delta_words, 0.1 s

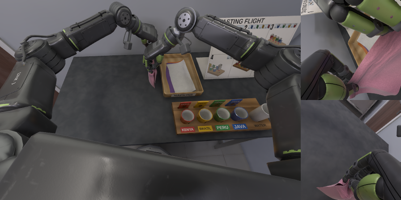R 14 385 381, 0 100 1, -100 0 -4, 0, tips 15 57 117, 24 55 125, 3 55 123, -13 52 122, -28 55 109. L -6 387 550, -1 90 44, -100 0 -4, 0, tips 15 -43 124, 23 -52 126, 5 -50 125, -13 -47 122, -28 -49 109. Base. Head 10 60. Camera 539, 0 87 50, 100 0 0

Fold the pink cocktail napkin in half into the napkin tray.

R right 6 up 1 near 3 tipaway 0t506517488i496483491m502493497r500500500l500500500 L right 5 tipaway 0t505462477i496525487m500512493l500499500 B500500500 E500500
